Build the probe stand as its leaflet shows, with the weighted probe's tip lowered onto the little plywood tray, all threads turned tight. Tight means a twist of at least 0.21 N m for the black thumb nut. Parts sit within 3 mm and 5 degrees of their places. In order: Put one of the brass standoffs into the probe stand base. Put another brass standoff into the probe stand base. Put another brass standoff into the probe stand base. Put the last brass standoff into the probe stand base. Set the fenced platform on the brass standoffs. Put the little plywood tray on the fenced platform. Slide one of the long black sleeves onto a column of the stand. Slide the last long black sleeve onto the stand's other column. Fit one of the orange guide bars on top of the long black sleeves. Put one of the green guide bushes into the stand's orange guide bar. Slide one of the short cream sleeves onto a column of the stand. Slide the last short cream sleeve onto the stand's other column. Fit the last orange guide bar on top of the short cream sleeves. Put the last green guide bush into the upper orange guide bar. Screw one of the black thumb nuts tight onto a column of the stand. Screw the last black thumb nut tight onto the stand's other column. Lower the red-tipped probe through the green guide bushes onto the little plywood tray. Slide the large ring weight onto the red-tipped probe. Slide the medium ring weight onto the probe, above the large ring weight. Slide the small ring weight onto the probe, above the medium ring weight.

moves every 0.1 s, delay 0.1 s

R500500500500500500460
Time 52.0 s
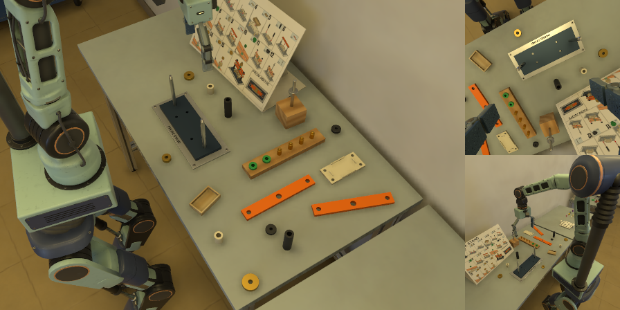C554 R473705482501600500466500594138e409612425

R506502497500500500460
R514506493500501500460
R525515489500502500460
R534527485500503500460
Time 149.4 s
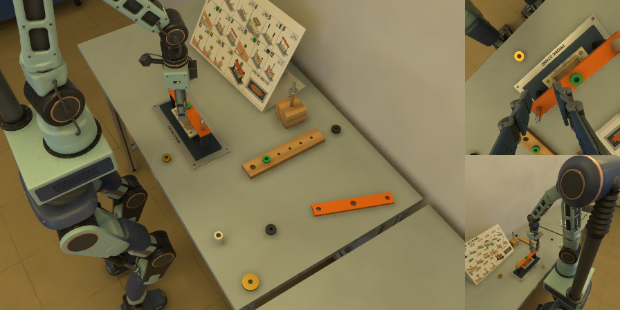C554 R462746461500600501492499600038e405612444

R518512441499497500500
R519513442499497499500
R519514441498497499500
R518516440498498500500
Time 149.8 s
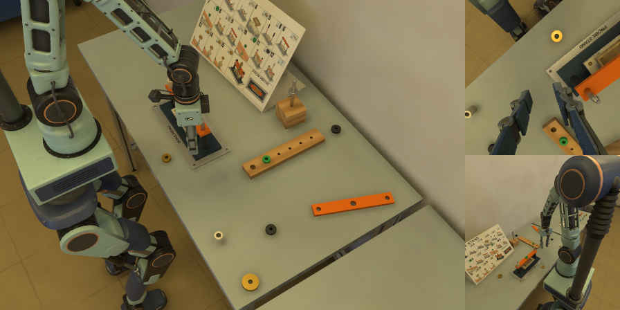C554 R470751436500600501488499599038e416615443

R519517441499498500500
R518518442499498499500
R518520442499498499500
R518521444499498499500
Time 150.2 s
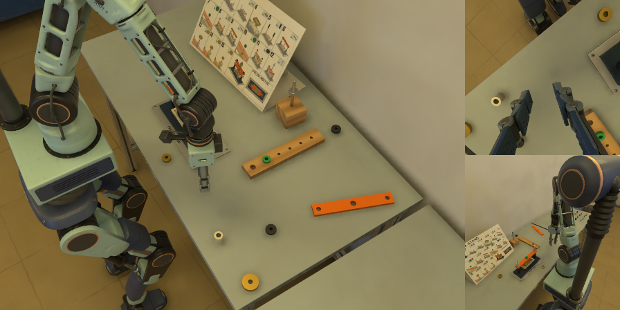C554 R478759410500600501485499599038e433621436

R517522446
R513521457
R508520474
R505515488
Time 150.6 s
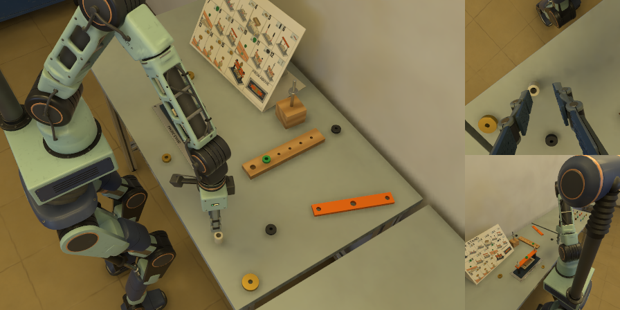C554 R484768389500600501483499599038e445630425

R503507496
hold
hold
hold
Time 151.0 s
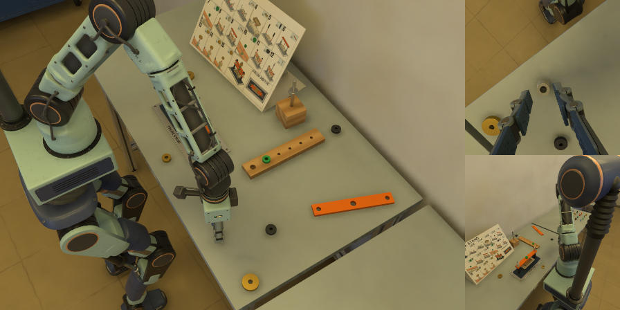C554 R485771387500600500483500599038e446631424

R501511500
R502521501
R502525500
R501521500
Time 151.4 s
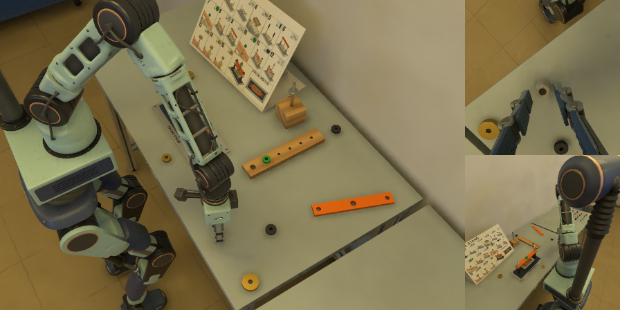C554 R486777388500600500483500599038e451635422

R500512500500500500500
R500504500
hold
R500500500500500500476
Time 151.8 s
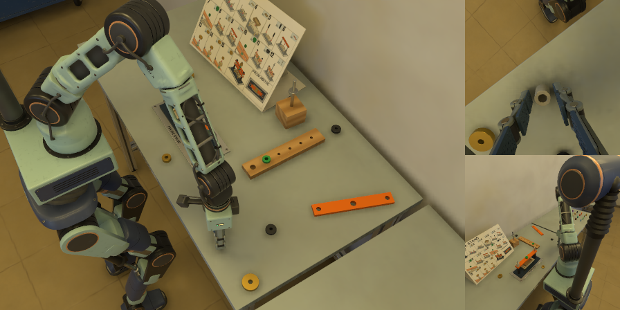C554 R486781388500600500483500599038e452637420

hold
hold
hold
hold
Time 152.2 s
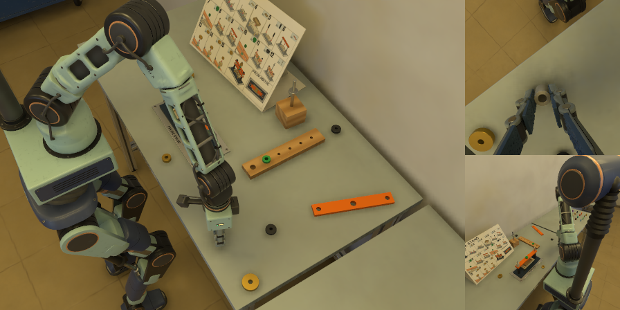C554 R486781388500600500483500599023e453637421

hold
hold
hold
R500489504e495493510
R499477511e488485518
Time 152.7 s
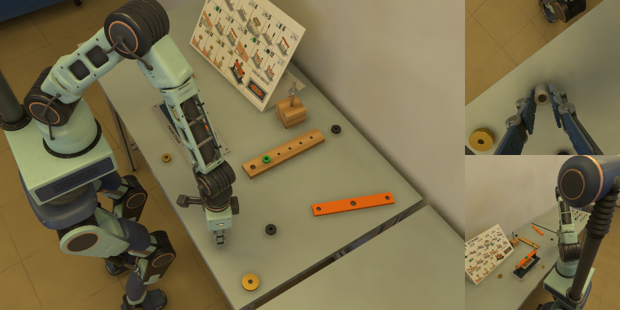C554 R486780388500600500483500599023e452636422

R496467527
R493465542
R492464551500499501500
R492466553
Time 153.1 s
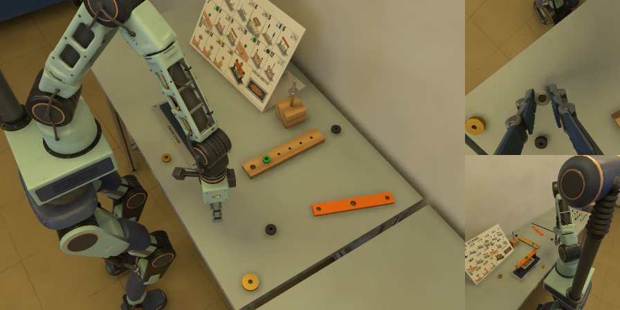C554 R483764405501600500483500598023e439625435

R491468554
R491468556
R491469558500499501500
R492471558
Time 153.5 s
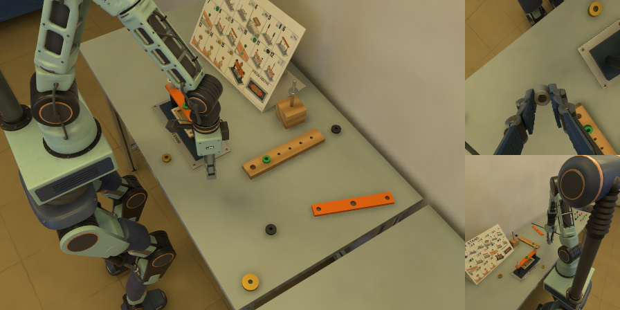C554 R479750429500600499482501598023e421616445

R492473559
R491475558501499500500
R492480553
R493487547
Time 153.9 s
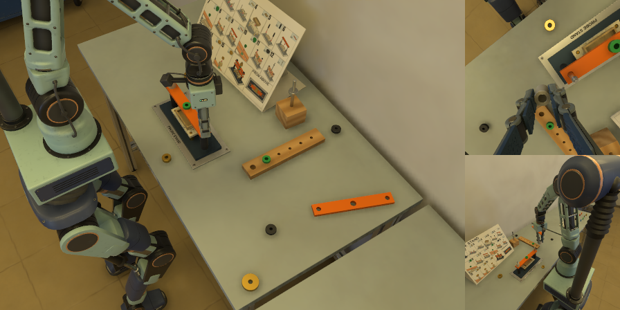C554 R475739454501600499481501598023e409613446

R496500534
R498510518
R499509507
hold
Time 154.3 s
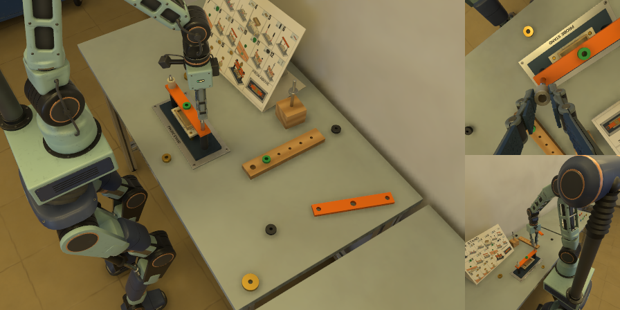C554 R474741464500600500481500598023e409614448

R500500500
hold
R500502499
R500506499
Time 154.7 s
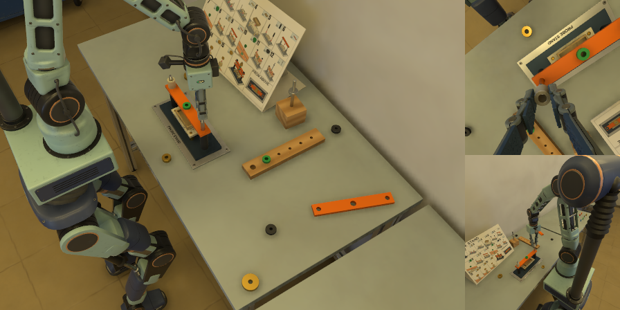C554 R474741464500600500481500598023e410614448

R500511498
R500512499
R499513500
R500519500
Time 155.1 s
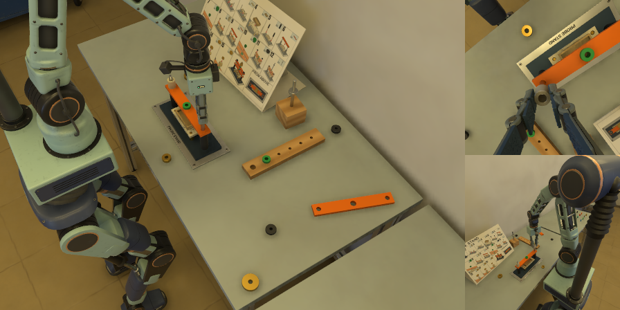C554 R474747463500600500481500598023e413615451

R500524500
R500521500
R500514500
R500506500
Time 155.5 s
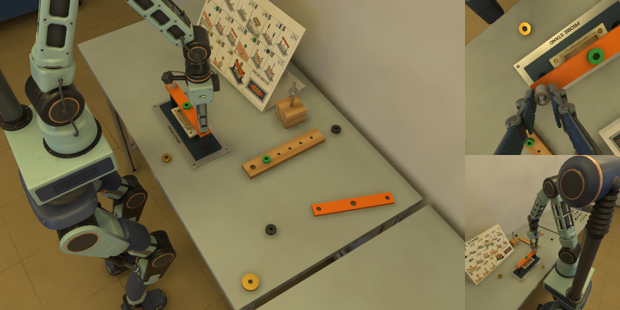C554 R474755463500600500481500598023e419617454

hold
hold
R500501500500500500510
R500501500500500500509
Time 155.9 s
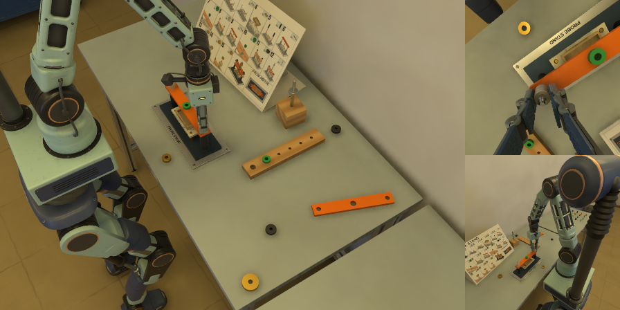C554 R474756463500600500481500598024e420617454

hold
hold
R500494500
R500483500
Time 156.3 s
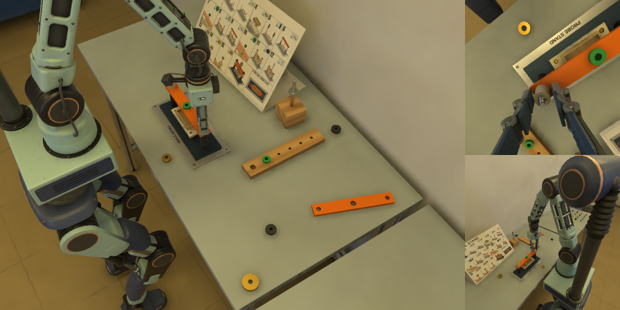C554 R474755463500600500481500598032e419617454

R503474499
R508470497
R520477492500502500500
R535491484500504501500
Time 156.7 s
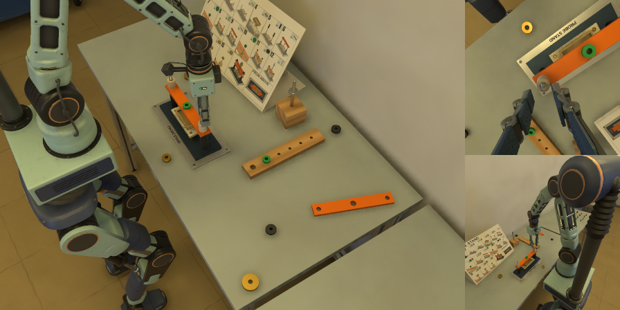C554 R478743462501600500482500598032e414615450

R548505479500505501500
R554513477500507500500
R554516476500508499500
R555518475500508499500
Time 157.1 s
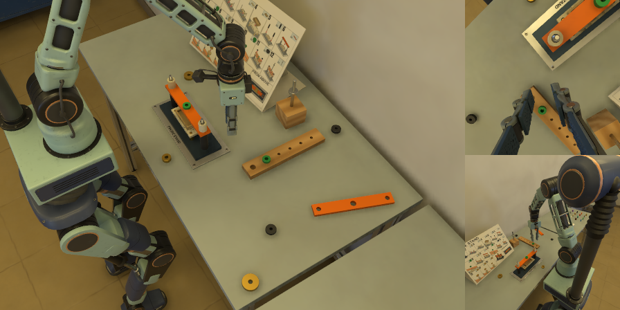C554 R500747452499600500492500600032e432623454

R555519475500509499500
R555520476500509499500
R554520477500509499500
R554522476500509499500
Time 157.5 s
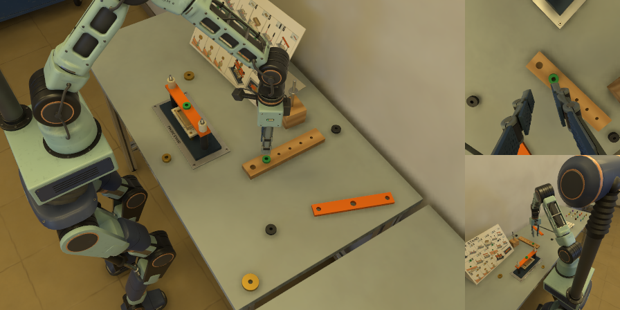C554 R524756441499600501505500600032e453637453

R553523477500508498500e539543493
R552524477500506498500
R551526478499505498500
R549528478500504499500
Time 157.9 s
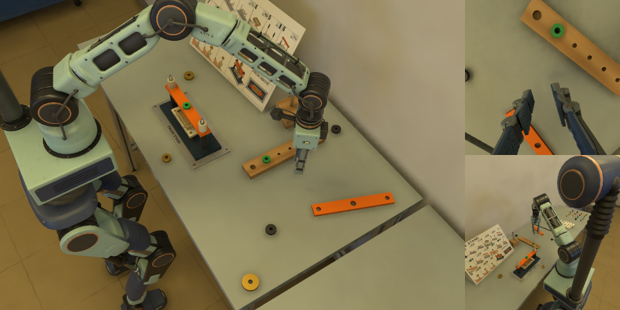C554 R546766431499600500515500599032e470659448

R539526483500502499500
R524523490
R512516496
R505507499
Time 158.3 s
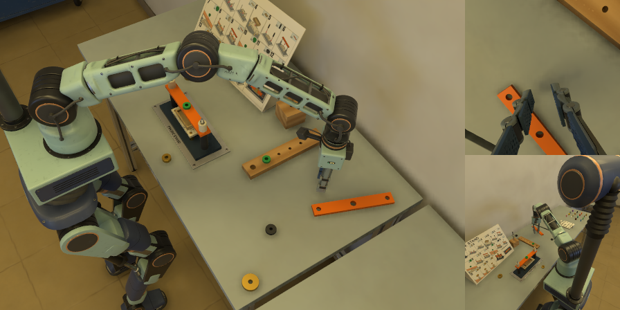C554 R558776426499600500516500599032e478677442

hold
R500500501
hold
hold
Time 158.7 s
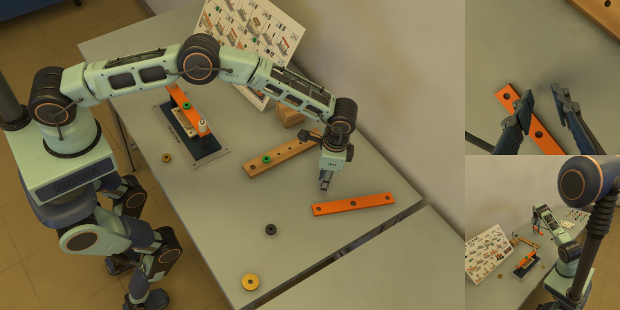C554 R558776426500600500517500599032e478676442

hold
B503495500
B507488500
B512480500
B516474499
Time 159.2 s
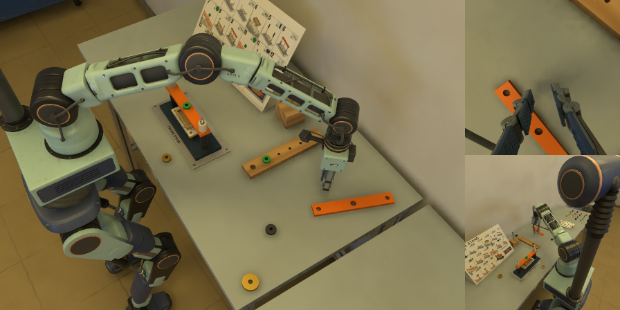C554 R561776425500600500516500599032e480676441

B518470499
B517471500
B515474500
B511481500
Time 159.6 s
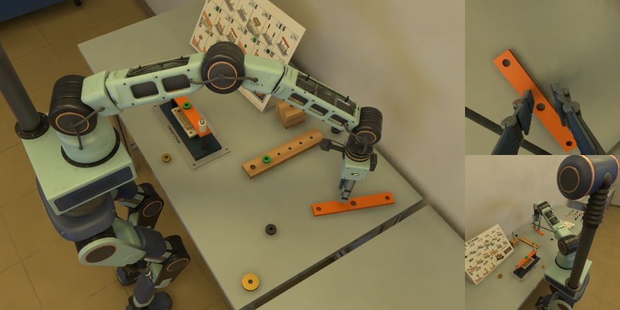C554 R575776417500600500517500599032e495676433

B507489500
hold
hold
hold
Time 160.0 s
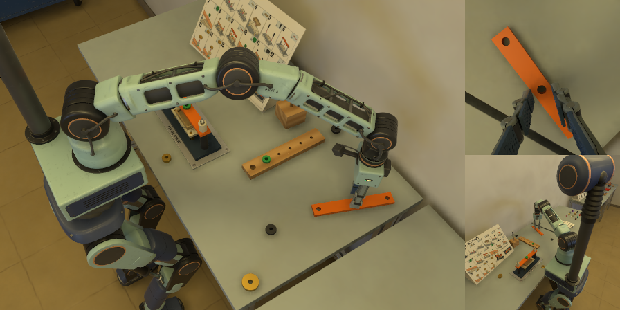C554 R579776415500600500517500599032e498676431

hold
hold
hold
R500500499500495500516
R500499498500489500500
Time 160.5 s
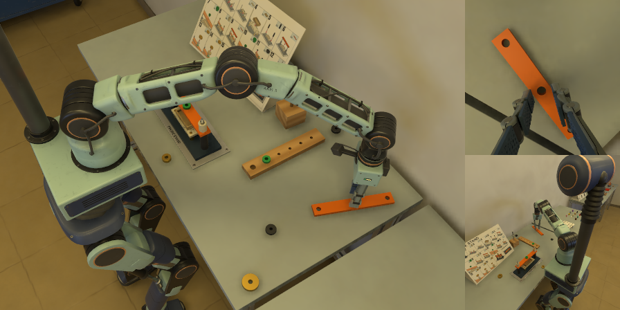C554 R579776415500600500516500599032e498676431

R501499497500484500500
R501499497500480500500
R500499498500482500500
R500499498500488500500
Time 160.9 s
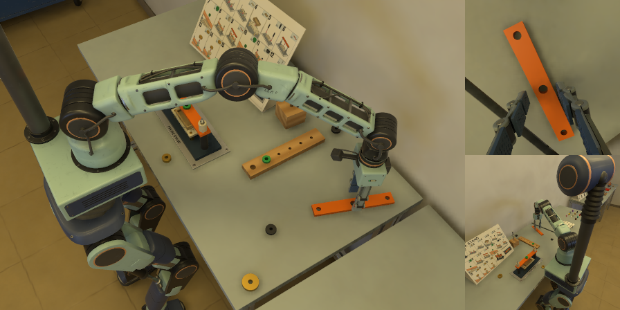C554 R579776414500600500490500600048e498676429

R500500499500494500500
hold
R500500500
hold
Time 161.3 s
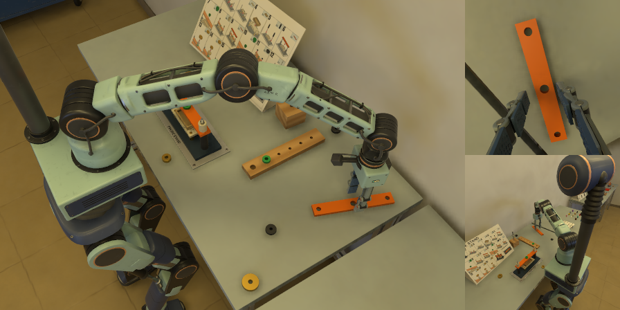C554 R579775414500600500483500598048e498676429

R500501500
R501507501
R502513503
R501517503
R501515501
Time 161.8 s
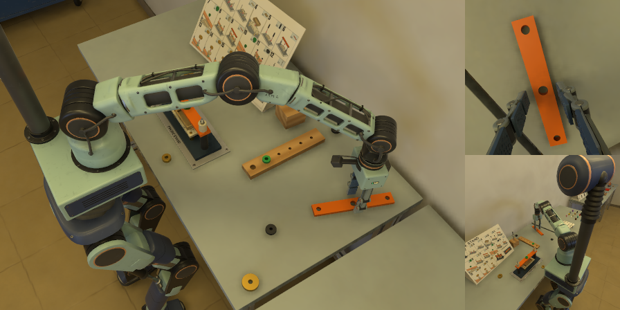C554 R580780415500600500483500598048e499680429

R501508500
hold
hold
R500500500500500500476
hold
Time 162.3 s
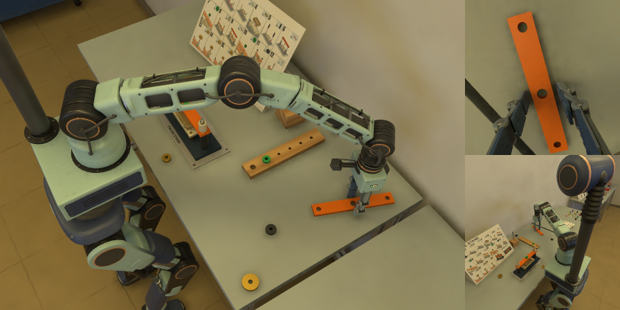C554 R580782415500600500483500598048e499681429

hold
hold
hold
hold
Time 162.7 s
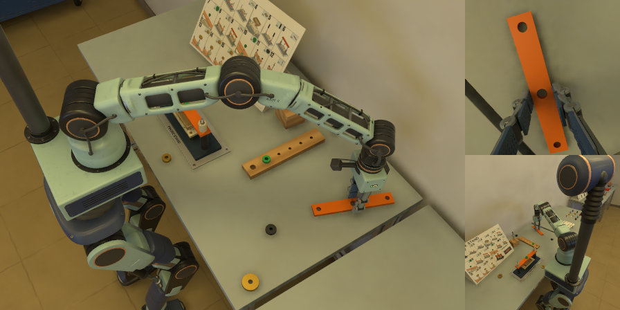C554 R580782415500600500483500598033e499681429

hold
hold
R496490502
R491481505500501499500
R478475513500504499500
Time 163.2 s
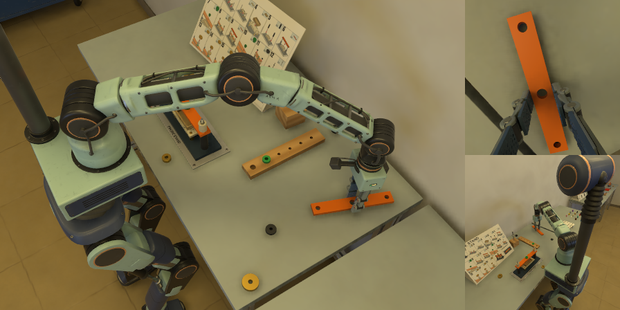C554 R578778416501600500483500599033e498675430

R463475521500508501500
R454474525500511501500
R451474527500512501500
R449475528500514502500
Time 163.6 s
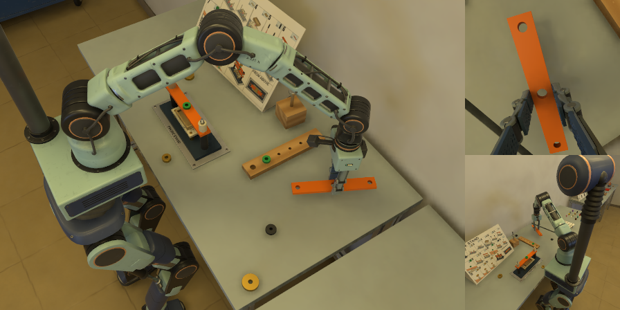C554 R560768426502600500498500600033e485651440

R449476527500516502500
R450477528500517502500
R449477528499518501500e459467522
R448479528499519501500e457470520
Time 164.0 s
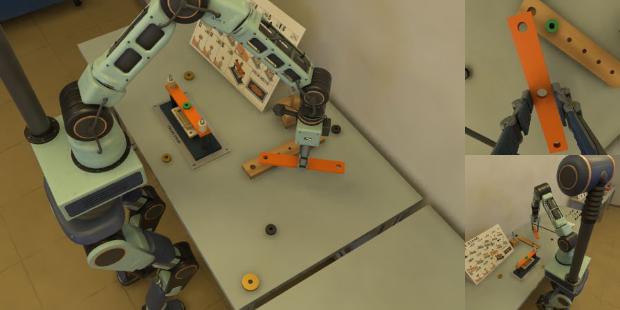C554 R537758438502600500523500597033e468634448

R448480529500520502500e456473515
R449481529500520502500
R449482529500520501500
R448483529500520501500
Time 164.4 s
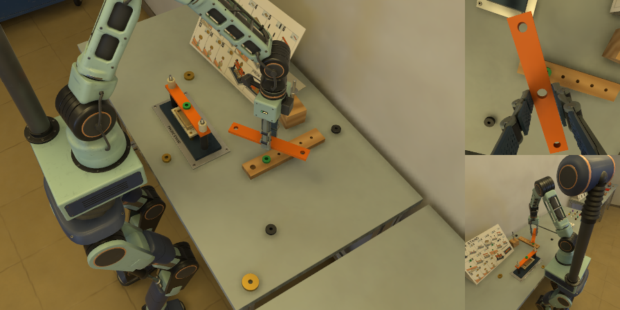C554 R514749450501600500552499586033e447622452

R448484528500519501500
R448485529500518502500
R448485529499517501500
R448487529499516501500
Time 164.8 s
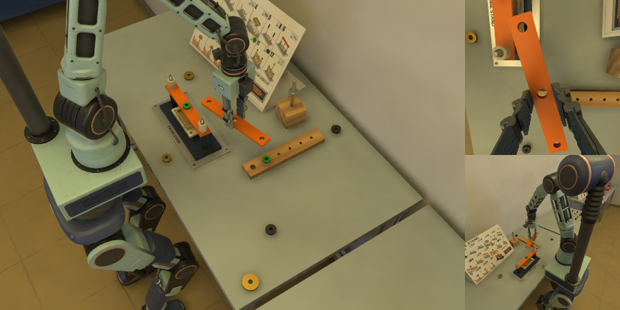C554 R491743462501600500573499569033e427614445

R447488530500515501500
R447490530500513501500
R448491529500510501500
R453493526500506501500
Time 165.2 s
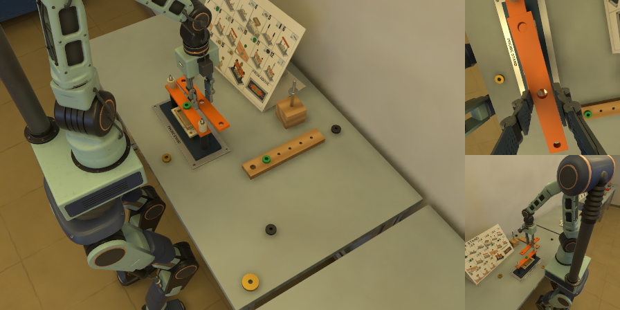C554 R468739475501600499585499553033e417611431

R462497521
R477505514
R489512507
R497510503
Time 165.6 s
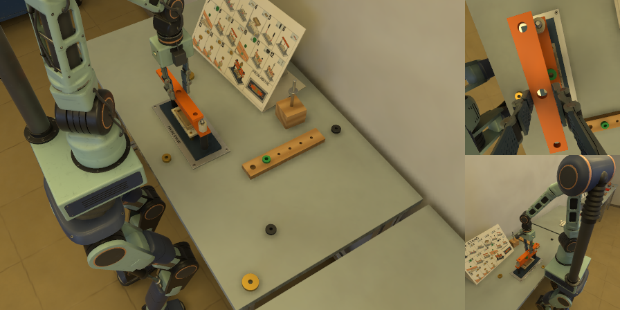C554 R456741481500600499586500552033e416611431

hold
hold
hold
R505500503
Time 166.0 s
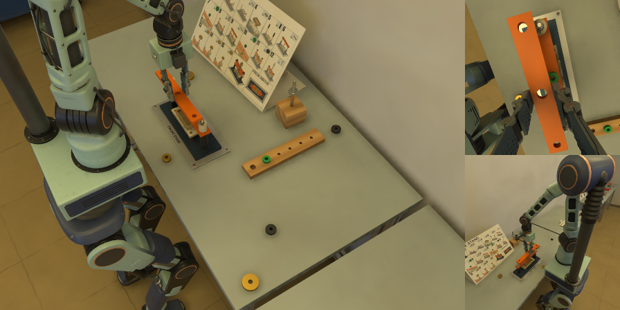C554 R456742481500600500586500552033e416611432

R510500506501501500500
R511501507
R508502506
R505504504
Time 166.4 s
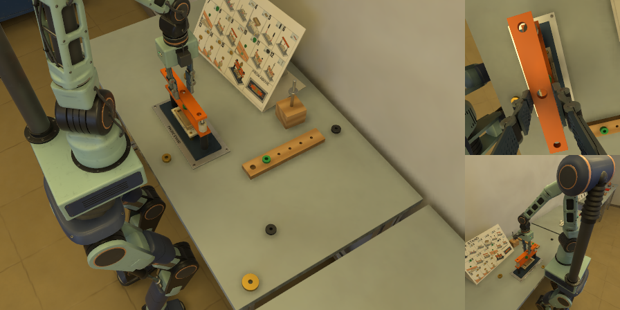C554 R460742484500600500586500551033e417612435

R503506502
R501508500
R500508500
R500509500
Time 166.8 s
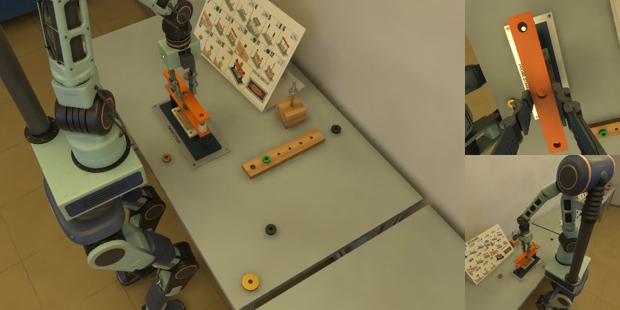C554 R461745484500600500586500551033e418612440

R500509500
R500508500
R500507500
R500505500
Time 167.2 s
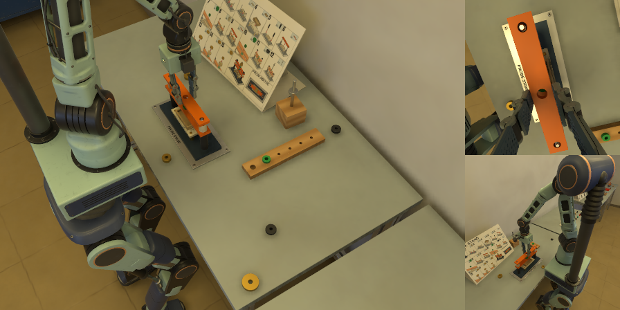C554 R461749484500600501586500551033e419613444

hold
hold
R500500500500500500510
R500500500500500500508
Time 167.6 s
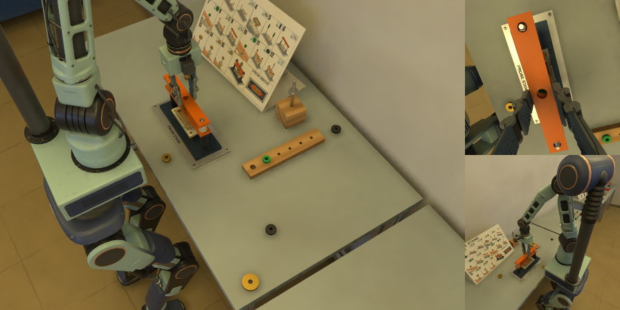C554 R461750484500600501586500551034e419613444

hold
hold
R500498500
R501490499
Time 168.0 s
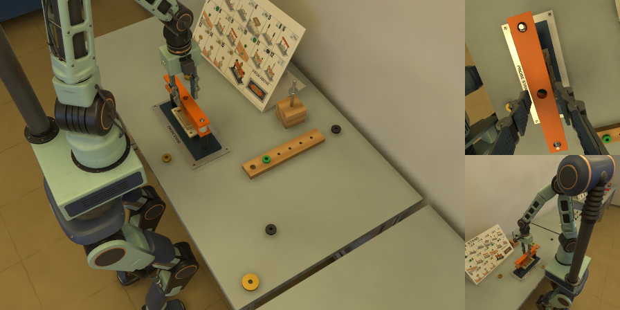C554 R461749484500600501586500551042e419613444

R503481498
R513482492500500500497
R526488485
R540494478
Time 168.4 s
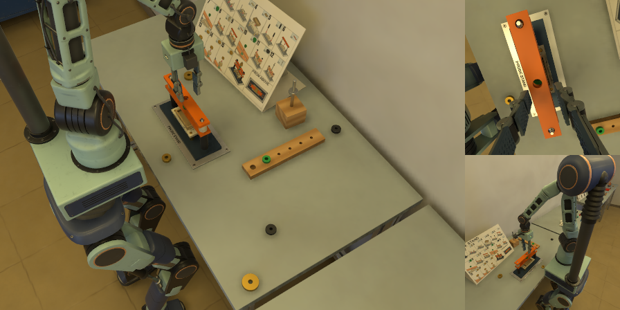C554 R465743482500600501586499551039e418612438

R550496472
R553502469499500500500
R552510469
R549522471
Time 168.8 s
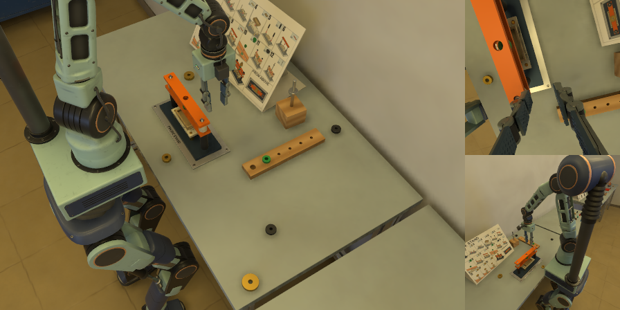C554 R489743468499600501586500551039e428615447

R547531473
R545536474
R544537474
R541536476
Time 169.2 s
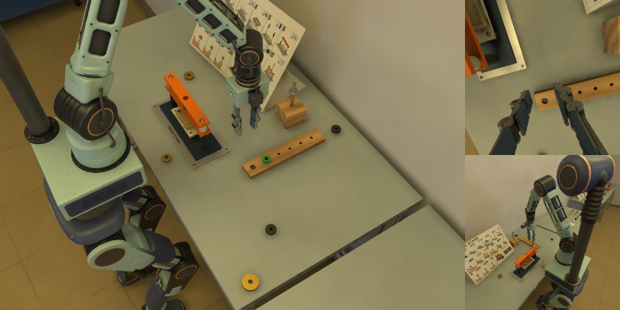C554 R509758457499600500586501551039e449625457

R537534479
R524529486
R511523494
R503513499
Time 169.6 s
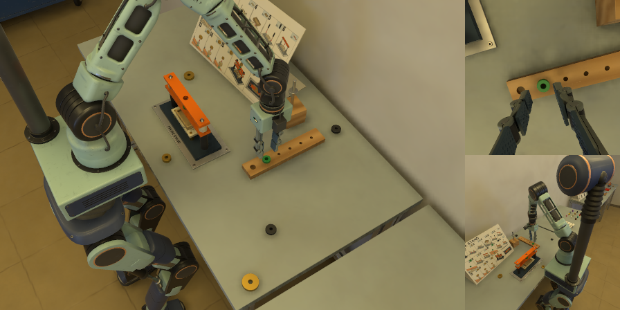C554 R520770450499600500586501551039e463635458

hold
hold
R499500501
hold
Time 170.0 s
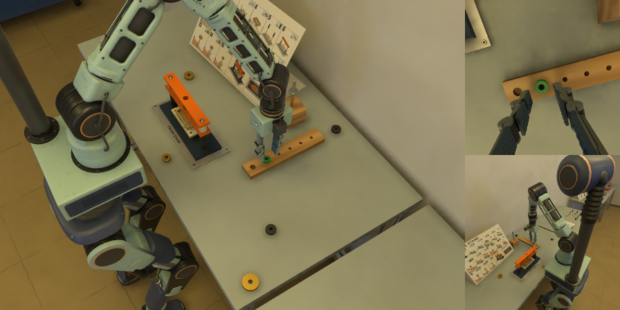C554 R520772450500600500586500551039e464635458

hold
R500500501
hold
hold
hold
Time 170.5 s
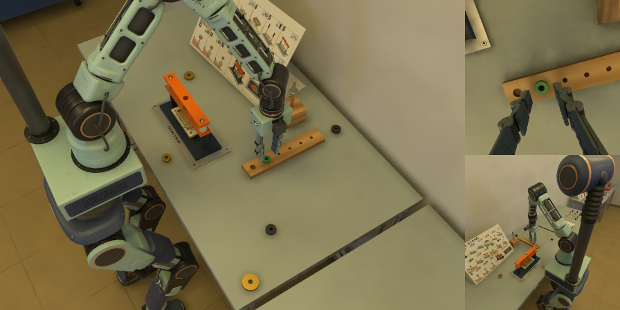C554 R520772451500600500586500551039e464635459

R499507500
R499513500
R499515500
R499514500
